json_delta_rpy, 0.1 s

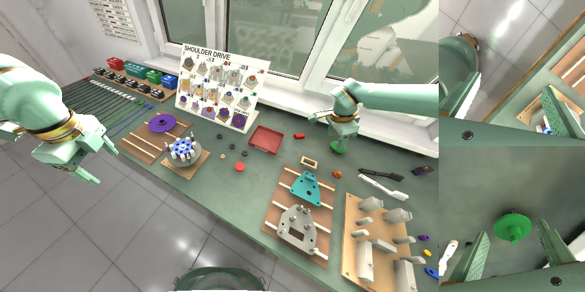R 593 -457 66, -1 -39 -92, 100 -1 -1, 60. L 410 299 172, 0 0 -100, 100 -9 0, 77. Base. Head 0 51. Camera 212 0 496, 63 0 -78, 0 -100 0

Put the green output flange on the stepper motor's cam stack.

{"right": {"position": {"x": -0.1, "y": -7.4, "z": -1.2}, "rotation": {"roll": 4.5, "pitch": 0.0, "yaw": 0.0}, "grip": 0.32}}
